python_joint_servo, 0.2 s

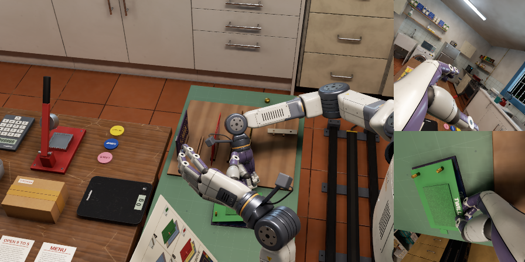R joints 45 52 -56 81 109 -89 67, 453 -219 55, -59 79 -16, 22 -4 -97, 0, tips 20 59 115, 23 71 126, 4 65 123, -10 41 66, -21 39 60. L joints 45 14 -18 131 26 -66 88, 532 29 487, 38 -92 -11, -88 -33 -34, 96, tips 15 12 123, 21 -106 124, 4 -106 125, -13 -107 122, -28 -104 102. Torso joints 688. Base. Camera 378 761 1304, 17 -69 -71, -98 -20 -4
right.servo_j([0.779, 0.909, -0.973, 1.415, 1.896, -1.551, 1.175])
right.gripper.move(0.000)
right.move_thumb(0.020, 0.059, 0.115)
right.move_index(0.023, 0.071, 0.126)
right.move_middle(0.004, 0.065, 0.123)
right.move_ring(-0.010, 0.041, 0.066)
right.move_little(-0.021, 0.039, 0.060)
left.servo_j([0.788, 0.248, -0.321, 2.284, 0.448, -1.155, 1.531])
left.gripper.move(0.096)
left.move_thumb(0.015, 0.012, 0.123)
left.move_index(0.021, -0.106, 0.124)
left.move_middle(0.004, -0.106, 0.125)
left.move_ring(-0.013, -0.107, 0.122)
left.move_little(-0.028, -0.104, 0.102)
torso.move(0.688)
base.move(0.000, 0.000, 0.000)

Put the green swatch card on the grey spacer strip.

right.servo_j([0.778, 0.906, -0.974, 1.413, 1.893, -1.548, 1.173])
right.move_thumb(0.021, 0.074, 0.104)
right.move_index(0.022, 0.058, 0.123)
right.move_middle(0.004, 0.057, 0.119)
